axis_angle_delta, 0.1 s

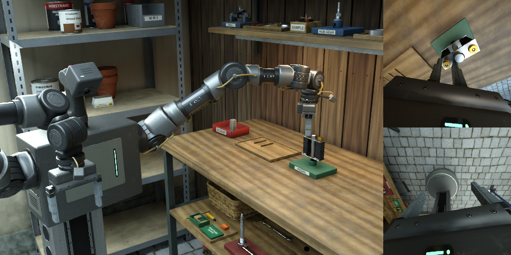R 351 -163 155, 0 0 -100, 0 -100 0, 110. L 405 777 153, 0 0 -100, 54 -84 0, 23. Base. Camera 1298 -552 679, -73 61 -30, 65 76 -4

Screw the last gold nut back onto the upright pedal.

right position: -0.1 0.0 0.0
left position: -0.1 0.0 0.0; rotation: 0.00 0.00 -1.00 17.5; gripper: 0.0
base: 0.0 0.0 0.0
